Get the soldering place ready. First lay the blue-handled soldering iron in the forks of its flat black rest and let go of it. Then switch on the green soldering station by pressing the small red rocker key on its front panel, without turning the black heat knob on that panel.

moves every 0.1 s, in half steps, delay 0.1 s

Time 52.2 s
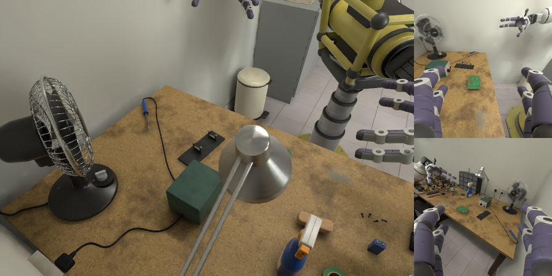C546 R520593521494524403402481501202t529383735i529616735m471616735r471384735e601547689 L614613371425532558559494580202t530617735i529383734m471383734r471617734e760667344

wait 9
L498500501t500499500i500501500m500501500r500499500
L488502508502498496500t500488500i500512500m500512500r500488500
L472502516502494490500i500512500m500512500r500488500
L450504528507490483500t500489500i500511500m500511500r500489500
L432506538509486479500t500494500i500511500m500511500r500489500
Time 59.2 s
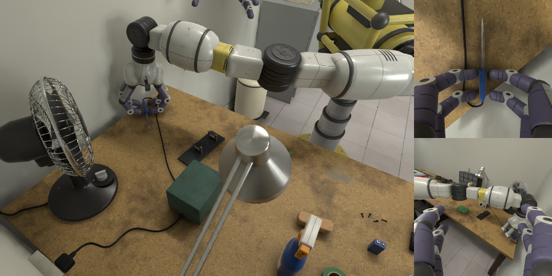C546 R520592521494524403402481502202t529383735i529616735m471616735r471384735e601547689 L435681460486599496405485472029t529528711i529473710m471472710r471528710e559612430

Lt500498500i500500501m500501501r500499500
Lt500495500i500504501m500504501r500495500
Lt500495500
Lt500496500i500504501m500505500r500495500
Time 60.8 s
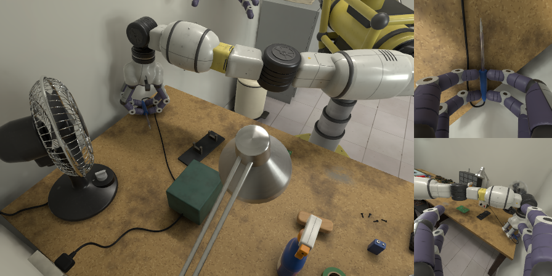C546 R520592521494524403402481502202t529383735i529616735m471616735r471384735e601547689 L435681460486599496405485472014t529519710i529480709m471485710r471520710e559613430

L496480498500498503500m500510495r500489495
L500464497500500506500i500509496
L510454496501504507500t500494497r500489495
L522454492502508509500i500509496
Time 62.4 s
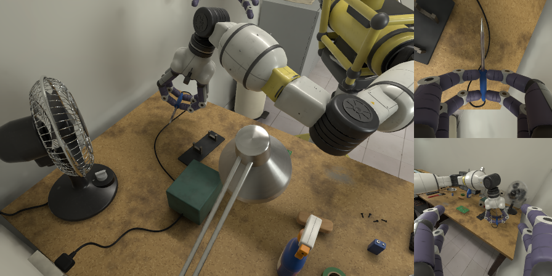C546 R520592521494523403402481502202t529383735i529616735m471616735r471384735e601547689 L480660442465594503410465527012t529518710i529481709m471484710r471519710e590612355

L601518452491536484500e554506440
L592518444493536482500e554502446
L580520436494536481500
L552516426500530482500
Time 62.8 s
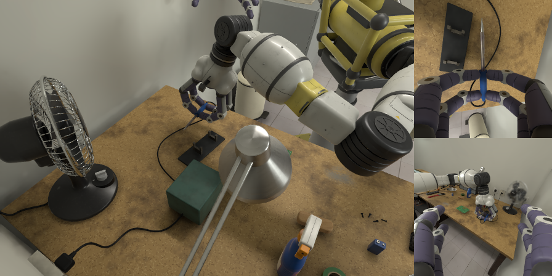C546 R520593521494524403402481502202t529383735i529616735m471616735r471384735e601547689 L498664434471596505417473548012t529518710i529481709m471484710r471519710e599613345

L529520420503522479500
L503516426504514480500
L493508446504508486500
L493504464502504490500
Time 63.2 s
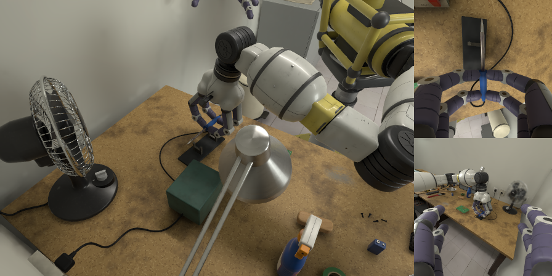C546 R520593521494524403402481502202t529383735i529616735m471616735r471384735e601546689 L506667418485598511424481563012t529518710i529481709m471484710r471519710e608616337

L493504477
hold
hold
L500498500
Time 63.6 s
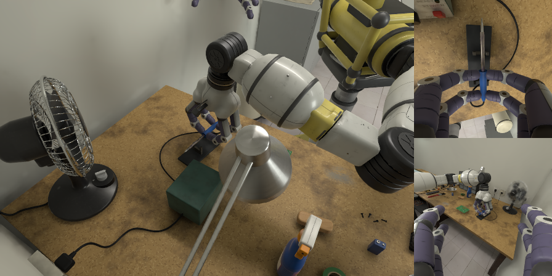C546 R520593521494524403402481501202t529383735i529616735m471616735r471384735e601546689 L505668414488599512425483563012t529518710i529481709m471484710r471519710e608616337

hold
L502502499
L503510500499504498500
L506520500500506497500
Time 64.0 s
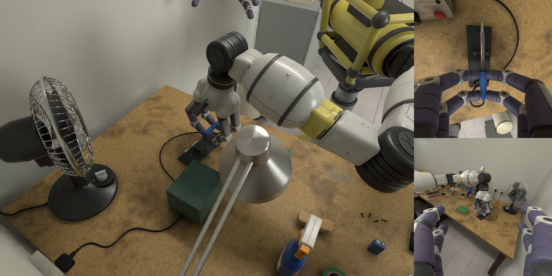C546 R520593521494524403402481501202t529383735i529616735m471616735r471384735e601546689 L505668414488599512424483563012t529518710i529481709m471484710r471519710e608616337

L504526502500506497500
L503524500
L503520500
L503520500
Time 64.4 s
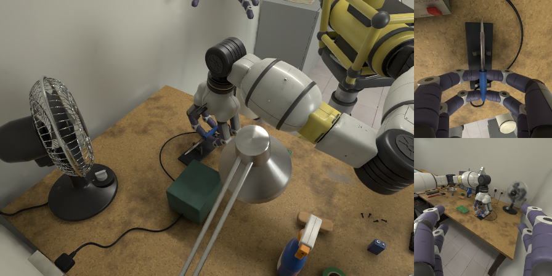C546 R520593521494524403402481501202t529383735i529616735m471616735r471384735e601546689 L506673414490599512427484566012t529518710i529481709m471484710r471519710e608618337

L500516500
L497512500
L500506500
hold
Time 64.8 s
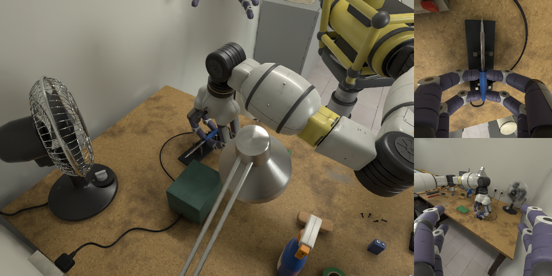C546 R519593521494524403402481501202t529383735i529616735m471616735r471384735e601546689 L506676414490599512426484566012t529518710i529481709m471484710r471519710e608619337

L500502500
hold
Lt500496497i500507497m500508496r500492496
Lt500499499i500502499m500502499r500498499
Lt500501500i500499500m500499500r500501500
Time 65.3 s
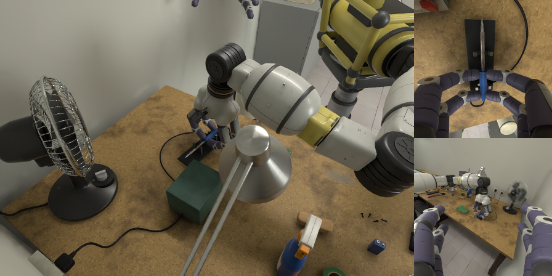C546 R520593521494524403402481501202t529383735i529616735m471616735r471384735e601546689 L506676414490599512426484566013t529519710i529481709m471484710r471519710e608619337

Lt500503500i500496500m500496500r500503500
Lt500505500i500495500m500493500r500505500
Lt500513502i500487500m500484500r500513500
Lt500510500i500491501m500487500r500510500
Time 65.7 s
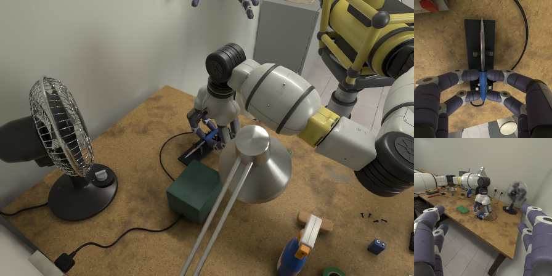C546 R520593521494524403402481501202t529383735i529616735m471616735r471384735e601546689 L506676414490599512426484566021t529523710i529476710m471479710r471523711e608620337

Lt500505500i500495501m500492500r500506500
hold
hold
Lm500501500
hold
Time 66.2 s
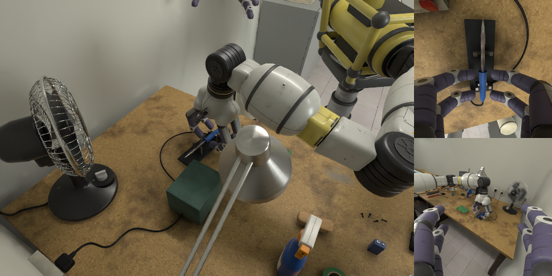C546 R520593521494524403402481501202t529383735i529616735m471616735r471384735e601546689 L506676414490599512426484566036t529530711i529469710m471469710r471531711e608620337

L500496500
L500484500
L500468500
L500454500
L500450497497502500500
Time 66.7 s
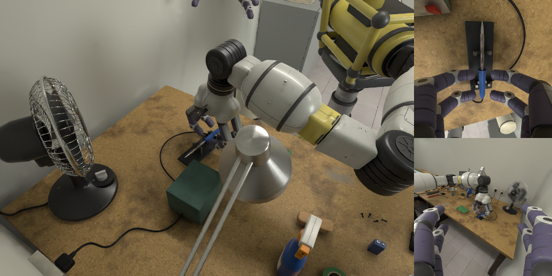C546 R520592521494524403402481501202t529383735i529616735m471616735r471384735e601546689 L506671414489599512426484566036t529530711i529469710m471470710r471531711e608617337

Re502500499 L501454489491508502500e495470507
L499460480484514506500
L501466473480516507500
L501472470475520508500
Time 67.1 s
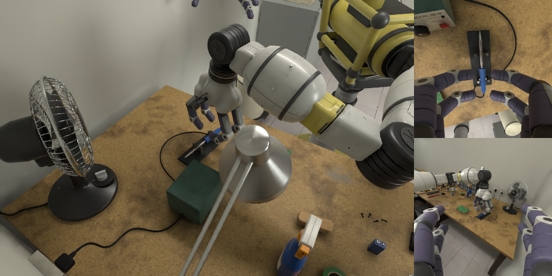C546 R520593521494524403402481501202t529383735i529616735m471616735r471384735e601546689 L506663411487599506432487572036t529530711i529469710m471470710r471531711e608613338

L501478467474520507500
L498476467471520506500
L498478467473520505500
L499482469473520505500
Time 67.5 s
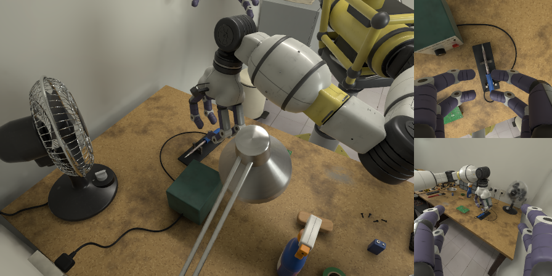C546 R520592521494524403402481501202t529383735i529616735m471616735r471384735e601546689 L506658403482598490443498582036t529530711i529469710m471470710r471531711e608609338

L500488466473520505500
L499492469473520502500
L498494470473518502500
L499498472473516502500e503484500
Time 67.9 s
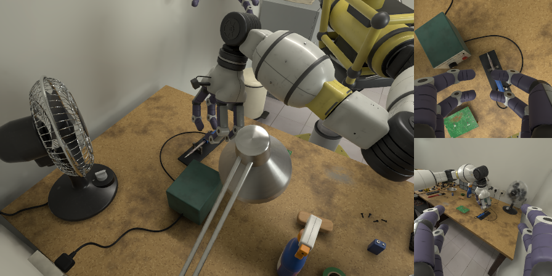C546 R519593521494524403402481501202t529383735i529616735m471616735r471384735e601546689 L505655395476593473457515589036t529530711i529469710m471470710r471531711e608605338

L501500470474516501500e509474498
L501500470474516501500e511466498
L499502472475516498500e507472502
L499502474476514500500
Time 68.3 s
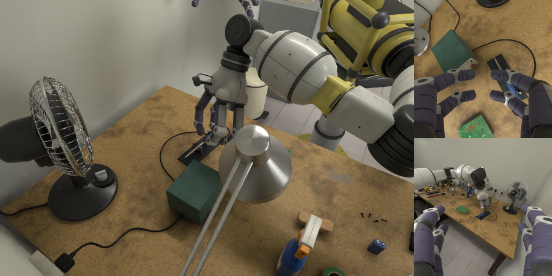C546 R520593521494524403402481501202t529383735i529616735m471616735r471384735e601546689 L505655388472587459468532589036t529530711i529469710m471470710r471531711e610600338

L499500477480512499500
L501498483486508499500
L501500489492506499500
L500502494494504500500
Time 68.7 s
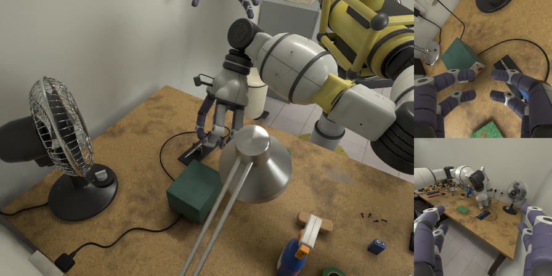C546 R520592521494524403402481501202t529383735i529616735m471616735r471384735e602547688 L505654384470583452474541588036t529530711i529469710m471470710r471531711e610599338

L499502496
hold
L500500500
hold
Lt500499501i500501501m500500501r500499501
Lt500483508i500501511m500501511r500496508
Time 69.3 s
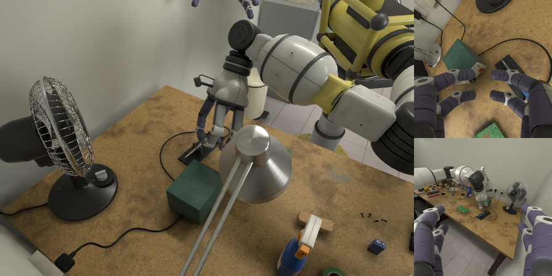C546 R520593521494524403402481501202t529383735i529616735m471616735r471384735e602547689 L505655383469582451476543587036t529530711i529469710m471470710r471531711e610599338

Lt500454514i500510526m500510527r500490526
Lt500429507i500507534m500507534r500494534
Lt500423489i500518524m500518524r500483525
Lt500445482i500514511m500513510r500488511
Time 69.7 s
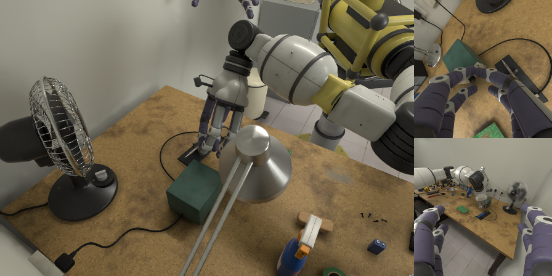C546 R520593521494524403402481501202t529383735i529616735m471616735r471384735e602547689 L505655383469582451476543587000t530480730i529464744m471472743r471528742e610599338

Lt500464479i500522501m500510502
Lt500479485i500528498m500505500r500495500
Lt495488490i500535493m500506493r500494494
Lt486503496i500542472m500513473r500492473
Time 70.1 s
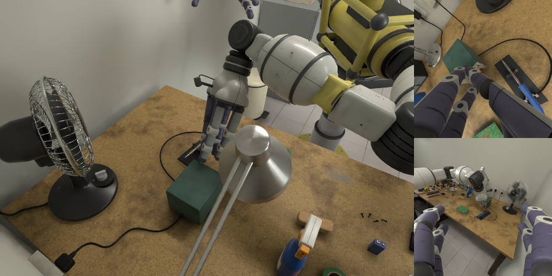C546 R520593521494524403402481501202t529383735i529616735m471616735r471384735e602547689 L505655383469582451476543587000t529466732i529450752m471487747r471513746e610599338

Lt477522500i500535442m500503445r500496446
Lt475534502i500528428m500497434r500507433
Lt484531504i500520444m500492454
Lt493518502i500498476m500492475r500505475
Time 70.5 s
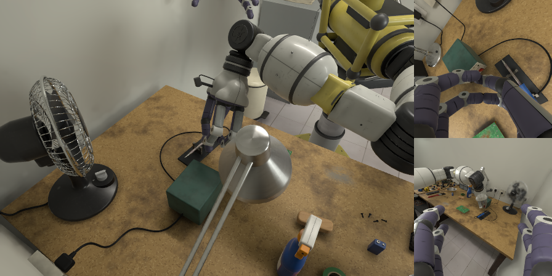C546 R520593521494524403402481501202t529383735i529616735m471616735r471384735e602547689 L505655383469582451476543587000t505492732i529484691m471489688r471513687e610599338

Lt497506501i500496495m500493492r500504494
Lt499500500i500499494m500497495
L499504498t499499500i500501494
L496516495t500499501
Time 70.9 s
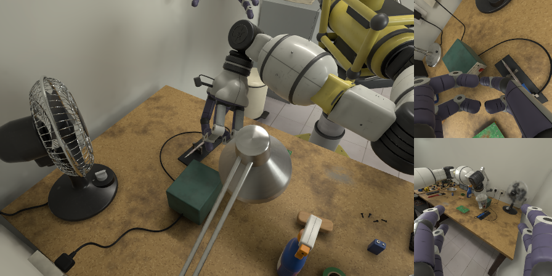C546 R520593521494524403402481501202t529383735i529616735m471616735r471384735e602547689 L505655383469582451476543587000t500502733i529480677m471482673r471518674e610599338

L492530488i500501498
L490546482t500501502i500501499
L487552479t500499500
L489552478r500500499
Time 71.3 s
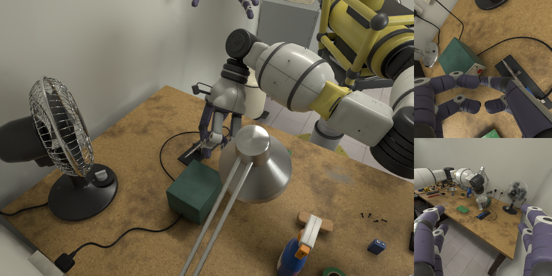C546 R520592521494524403402481502202t529383735i529616735m471616735r471384735e602547689 L503663380470582451475543587000t500502735i529481674m471482673r471518674e611603337

L489542481i500501499r500499499
L489524481t500499500
L487510482501500502500
L490494485
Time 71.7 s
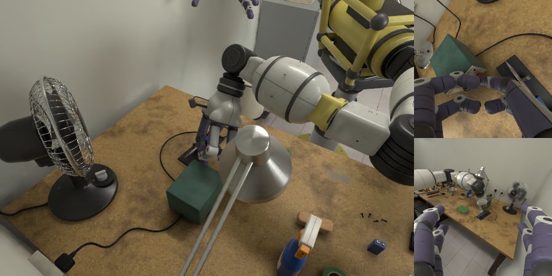C546 R519593521494524403402481502202t529383735i529616735m471616735r471384735e602547689 L501669376470582451475543587000t500501734i529482673m471482673r471518673e611606336

L494488487
L495486491
L496484493t501497499
L503486503t501496499
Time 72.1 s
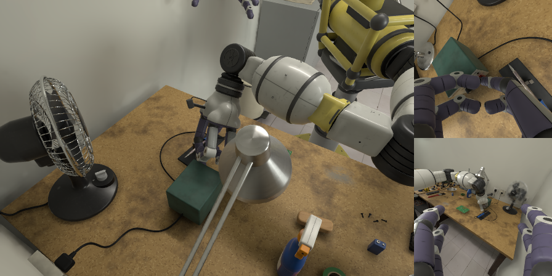C546 R520592521494524403402481502202t529383735i529616735m471616735r471384735e602547689 L500666375470582452475542587000t499503736i529482673m471482673r471518673e612605336

L509490513t501495499
L515492524t501497499
L518484530501500502500t500501500
L520466530506502500500e503478503
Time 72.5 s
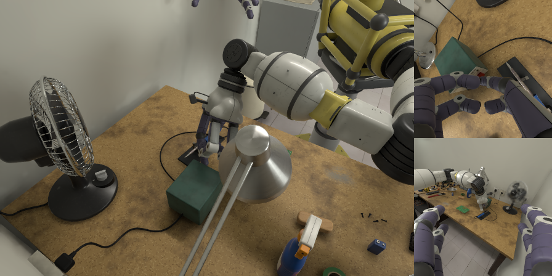C546 R519593521494524403402481501202t529383735i529616735m471616735r471384735e602547688 L502664379469582452475542587000t500499734i529482673m471482673r471518673e612604336

L522446531511502498500
L524426534516502497500
L526418539517502498500
L526416539517502498500
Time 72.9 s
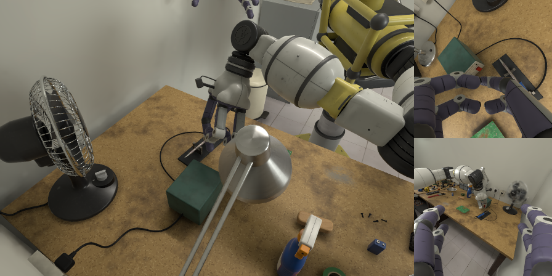C546 R519593521494524403402481501202t529383735i529616735m471616735r471384735e602547689 L507651386468586460477534591000t500500735i529482673m471482673r471518673e614599335

L526422536517502498500
L519440528514502498500
L513458518510500496500
L508472512506500498500
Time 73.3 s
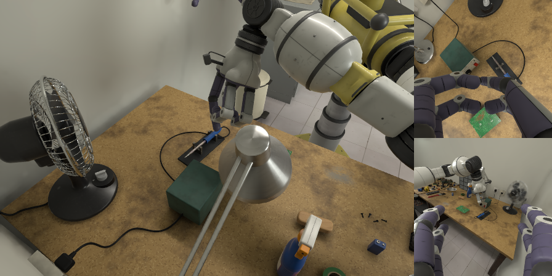C546 R520592521494524403402481501202t529383735i529616735m471616735r471384735e601547689 L511638393467589469478525594000t500500735i529482673m471482673r471518673e616595335

L505482509504500499500
L503492503
hold
hold
